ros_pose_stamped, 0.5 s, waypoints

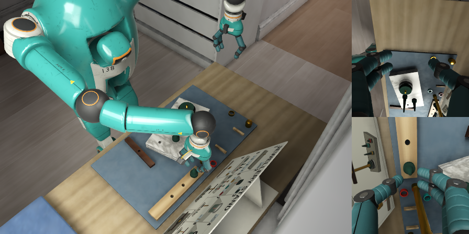R 586 -67 92, -8 0 -100, -100 0 8, 23, tips 0 -20 146, 12 20 147, -12 19 147. L 399 336 222, 0 0 -100, 100 1 0, 59, tips 0 39 145, 12 -38 146, -12 -38 147. Base. Camera 915 -479 980, -45 45 -77, 73 69 -2
right_pose: {position: {x: 0.5857, y: -0.0672, z: 0.0918}, orientation: {x: 0.708, y: -0.705, z: -0.028, w: 0.030}}
right_gripper: {position: 0.0226}
right_thumb: {thumb_x: 0.0000, thumb_y: -0.0203, thumb_z: 0.1456}
right_index: {index_x: 0.0115, index_y: 0.0195, index_z: 0.1470}
right_middle: {middle_x: -0.0115, middle_y: 0.0193, middle_z: 0.1468}
left_pose: {position: {x: 0.3986, y: 0.3365, z: 0.2218}, orientation: {x: -0.703, y: -0.711, z: -0.001, w: 0.001}}
left_gripper: {position: 0.0593}
left_thumb: {thumb_x: 0.0000, thumb_y: 0.0388, thumb_z: 0.1451}
left_index: {index_x: 0.0115, index_y: -0.0376, index_z: 0.1464}
left_middle: {middle_x: -0.0115, middle_y: -0.0377, middle_z: 0.1466}
base: {forward: 0.0000, left: 0.0000, turn_left: 0.000}

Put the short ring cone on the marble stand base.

right_pose: {position: {x: 0.5853, y: -0.0662, z: 0.0523}, orientation: {x: 0.707, y: -0.705, z: -0.031, w: 0.033}}
right_gripper: {position: 0.0229}
right_thumb: {thumb_x: 0.0000, thumb_y: -0.0207, thumb_z: 0.1455}
right_index: {index_x: 0.0115, index_y: 0.0197, index_z: 0.1469}
right_middle: {middle_x: -0.0115, middle_y: 0.0194, middle_z: 0.1467}
left_pose: {position: {x: 0.3986, y: 0.3364, z: 0.2217}, orientation: {x: -0.703, y: -0.711, z: -0.001, w: 0.001}}
left_gripper: {position: 0.0601}
left_thumb: {thumb_x: 0.0000, thumb_y: 0.0385, thumb_z: 0.1451}
left_index: {index_x: 0.0115, index_y: -0.0378, index_z: 0.1464}
left_middle: {middle_x: -0.0115, middle_y: -0.0386, middle_z: 0.1466}
